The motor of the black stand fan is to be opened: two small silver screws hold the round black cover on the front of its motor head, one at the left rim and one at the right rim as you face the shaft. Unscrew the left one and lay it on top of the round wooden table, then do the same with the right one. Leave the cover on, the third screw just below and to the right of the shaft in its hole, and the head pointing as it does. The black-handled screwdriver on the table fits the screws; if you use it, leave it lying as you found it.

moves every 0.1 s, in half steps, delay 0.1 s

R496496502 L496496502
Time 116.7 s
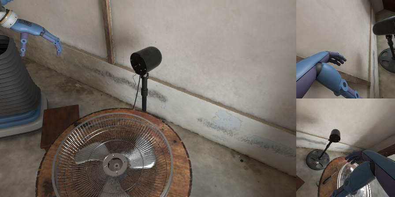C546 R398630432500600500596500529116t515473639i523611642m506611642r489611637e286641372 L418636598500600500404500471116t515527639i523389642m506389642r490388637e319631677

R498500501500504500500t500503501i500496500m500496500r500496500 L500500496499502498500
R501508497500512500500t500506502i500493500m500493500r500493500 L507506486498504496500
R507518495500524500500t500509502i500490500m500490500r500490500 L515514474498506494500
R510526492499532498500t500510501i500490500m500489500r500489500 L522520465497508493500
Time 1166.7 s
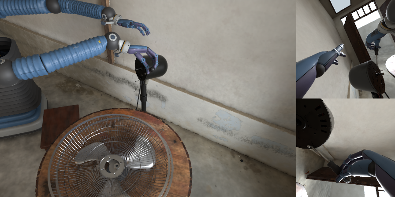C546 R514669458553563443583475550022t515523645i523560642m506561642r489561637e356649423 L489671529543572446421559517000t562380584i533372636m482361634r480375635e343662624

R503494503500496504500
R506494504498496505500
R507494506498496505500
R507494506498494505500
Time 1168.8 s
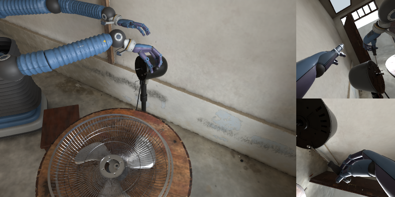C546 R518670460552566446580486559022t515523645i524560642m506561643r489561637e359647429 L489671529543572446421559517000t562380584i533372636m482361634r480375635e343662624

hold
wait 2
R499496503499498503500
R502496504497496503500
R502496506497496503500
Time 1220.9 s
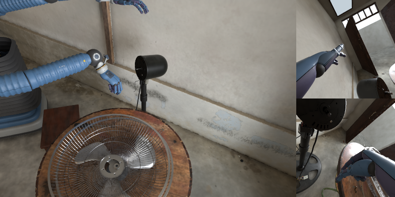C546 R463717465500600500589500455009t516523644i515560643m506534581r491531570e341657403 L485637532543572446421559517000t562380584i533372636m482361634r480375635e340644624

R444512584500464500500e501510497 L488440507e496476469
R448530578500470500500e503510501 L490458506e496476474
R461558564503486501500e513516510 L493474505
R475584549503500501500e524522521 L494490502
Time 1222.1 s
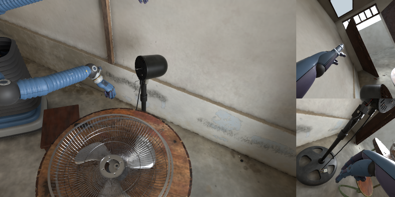C546 R449765496500600501592500462009t516523644i515560643m506534581r491531570e351669412 L484626533543572446421559517000t562380584i533372636m482361634r480375635e338635622

R518604512505516496500e536554550
R519600514506516498500e531554550
R515590511506514498500e529554549
R513580510503512497500e525552546
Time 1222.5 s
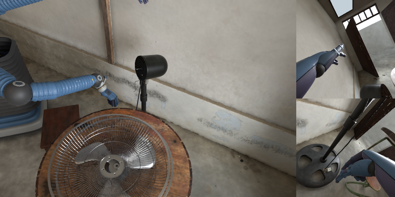C546 R452788499502600505587501451009t516523644i515560643m506534581r491531570e357679421 L484626533543572446421559517000t562380584i533372636m482361634r480375635e338636622

R509564507501510497500e520544539
R508542508501508497500e515532531
R504516505
hold
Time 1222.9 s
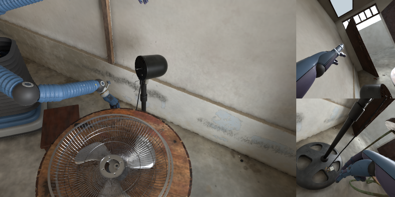C546 R455801501504600506584500445009t516523644i515560643m506534581r491531570e361687428 L484626533543572446421559517000t562380584i533372636m482361634r480375635e338636622

hold
hold
hold
hold
hold
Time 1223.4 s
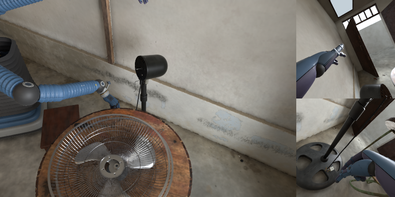C546 R455801501504600506584500445009t516523644i515560643m506534581r491531570e361687428 L484627533543572446421559517000t562380584i533372636m482361634r480375635e338636622

L493494503
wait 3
Rt504501500i500505501m500500501
Rt529514498i500527502m499501518r500499508
Rt554539484i503565494m498537559r498509543
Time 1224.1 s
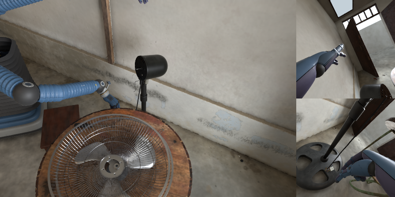C546 R455801501504600506584500445010t517523645i515561643m506534581r491531570e361687428 L484626534543572446421559517000t562380584i533372636m482361634r480375635e338636622

Rt556563464i505584475m498604556r494561569
Rt526574449i511566471m499627519r491617542
Rt496559454i510537474m500595482r492620497
Rt484533474r497573471
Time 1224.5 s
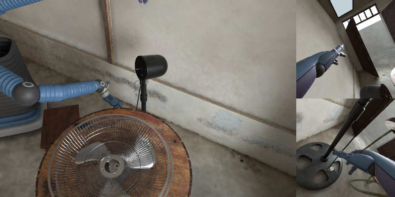C546 R455801501504600506584500445037t582585610i520646624m504628645r485589642e361687428 L484626534543572446421559517000t562380584i533372636m482361634r480375635e338636622

Ri502501498r500519486
Rt497501500i499478514m500489507r501500499
Rt503496503i497448517m500459516r502475515
Rt506494504i496436508m501437509r504446515
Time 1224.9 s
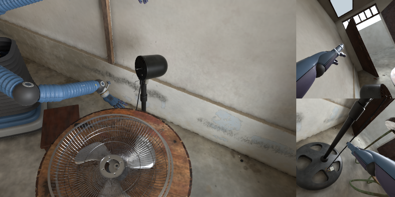C546 R455801501504600506584500445025t566618585i526653618m504663626r482658617e361687428 L484626534543572446421559517000t562380584i533372636m482361634r480375635e338636622

Rt506494503i497450493m501439495r504435505
Rt503496503i499473491m500463491r503452494
Rm500484495r501475493
Ri500495498m500493498r500489497
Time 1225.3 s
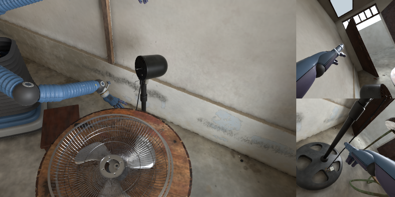C546 R455801501504600506584500445000t572611589i522585622m505591631r487590627e361687428 L484626534543572446421559517000t562380584i533372636m482361634r480375635e338636622

Rm500496498r500493497
R498504501e496534500 L496504502e509528479
R496520502501500502500e483590485 L499522503e519566479
R493544499e473640477 L503546501499500503500e529604481
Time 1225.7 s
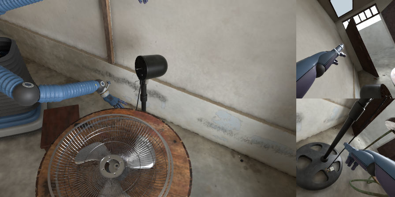C546 R455801501504600506584500445000t572610590i522580620m505584628r487578622e361689428 L484626534543572446421559517000t562380584i533372636m482361634r480375635e338637622

R492560497e469660476 L505566502e532624483
R497558499500500500500e468660485 L501562502e531624485
R500540500e475634493 L494540502e524602486
R498534501e481616497 L492534501e521588483
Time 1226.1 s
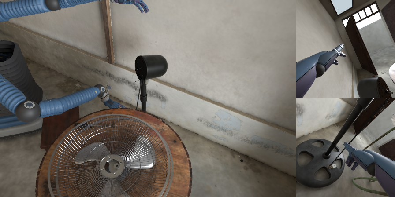C546 R454815501502600506584502445000t572610590i522580620m505584628r487578622e354719423 L486640534542573446420558517000t562380584i533372636m482361634r480375635e344660622

R498528501e484606498 L492530501e520580481
R500534500e486608502 L494534502e519580479
R503532501e483616505 L496532502e520582475
R503526503e478624509 L493524499e518582471
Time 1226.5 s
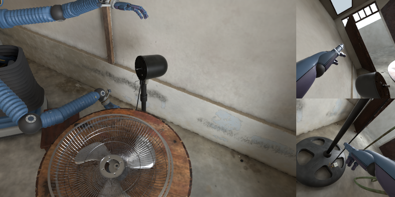C546 R453823500502600506584501445000t572610590i522580620m505584628r487578622e350742421 L485649534542573446420558517000t562380584i533372636m482361634r480375635e348677622

R503514501501500497500e479622511 L488512498e517572467
R505494502500500496500e479604517 L487490499501500497500e512546465
R505484502e484564519 L488480498e506518472
R503484501
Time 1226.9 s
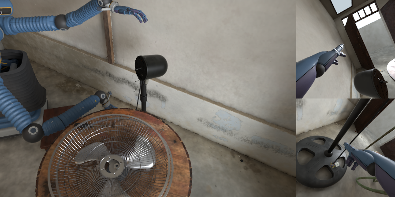C546 R454828501503600506584501445000t572610590i522580620m505584628r487578622e345766422 L485653534542573446421558517000t562380584i533372636m482361634r480375635e352692618

hold
hold
hold
R498496501
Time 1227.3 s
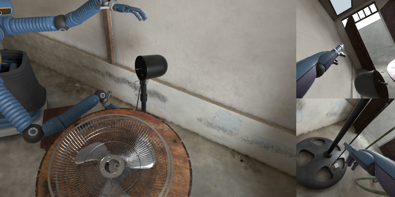C546 R455826501504600506584500445000t572610590i522580620m505584628r487578622e344768423 L484651534543573446421559517000t562380584i533372636m482361634r480375635e351692616

Re512478497
Re522456491
R500496500e526448489
Re525452492
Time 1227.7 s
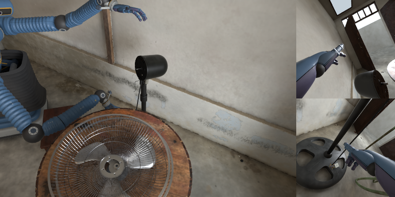C546 R455826501504600506584500445000t572610590i522580620m505584628r487578622e347762421 L484651534543572446421559517000t562380584i533372636m482361634r480375635e351692617

Re524452495
Re523452497
Re522452502
Re522454502
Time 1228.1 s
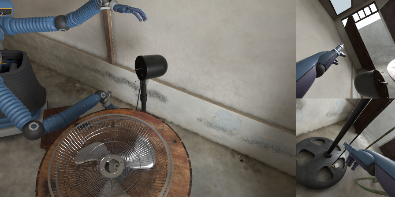C546 R455826501504600506584500445000t572610590i522580620m505584628r487578622e351751419 L484651534543572446421559517000t562380584i533372636m482361634r480375635e351692616

Re521456504
Re522458506
Re523456508
Re522458511
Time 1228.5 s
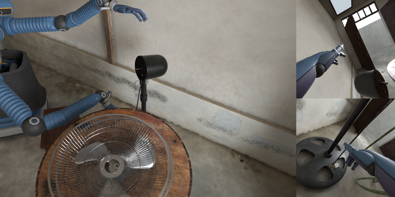C546 R455826501504600506584500445000t572610590i522580620m505584628r487578622e356740418 L484651534543572446421559517000t562380584i533372636m482361634r480375635e351692617

Re522458512
Re523454514
Re521458515
Re522458517
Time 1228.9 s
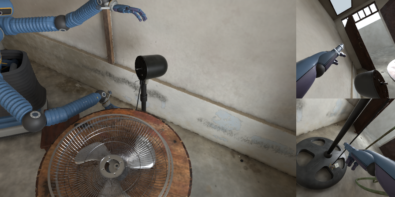C546 R455826501504600506584500445000t572610590i522580620m505584628r487578622e360729419 L484651534543572446421559517000t562380584i533372636m482361634r480375635e351692617

Re521458519
R498496501e523458523
R498494501e523456525
Re524458527
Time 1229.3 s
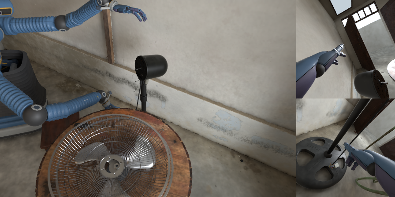C546 R455826501504600506584500445000t572610590i522580620m505584628r487578622e363719422 L484651534543572446421559517000t562380584i533372636m482361634r480375635e351692617

Re523458529
Re524456533
Re523454536
Re525458539
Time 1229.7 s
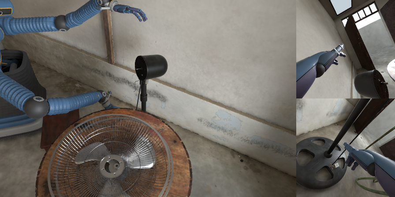C546 R455826501504600506584500445000t572610590i522580620m505584628r487578622e367708426 L484651534543572446421559517000t562380584i533372636m482361634r480375635e351692617

R500494500e524454542
Re523454545
Re526454552
Re520466544
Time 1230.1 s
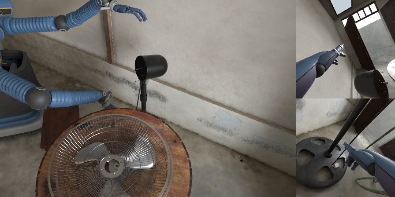C546 R455826501504600506584500445000t572610590i522580620m505584628r487578622e371697433 L484651534542573446421559517000t562380584i533372636m482361634r480375635e351692617

R497498499
hold
hold
L496498502
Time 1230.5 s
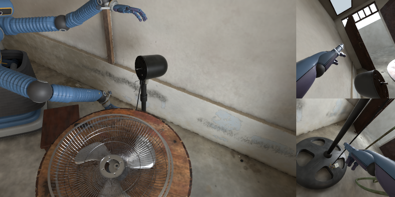C546 R455826501504600506584500445000t572610590i522580620m505584628r487578622e373691437 L484651534543572446421559517000t562380584i533372636m482361634r480375635e351692616

hold
Ri501495503m501495503r502495503
Ri500495503
Ri500495503m501495503r502495503
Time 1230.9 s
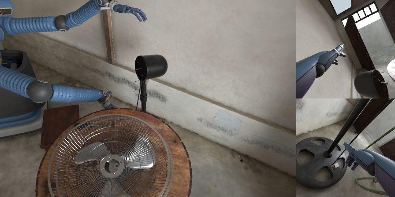C546 R455826501504600506584500445000t572610590i523579621m505583629r487577623e373691437 L484651534543572446421559517000t562380584i533372636m482361634r480375635e351692617

Ri499495503m500495503r501498503
Ri500495503m500497503
Ri500495503m500499503r500501503
Ri500495502m500502503r500502503
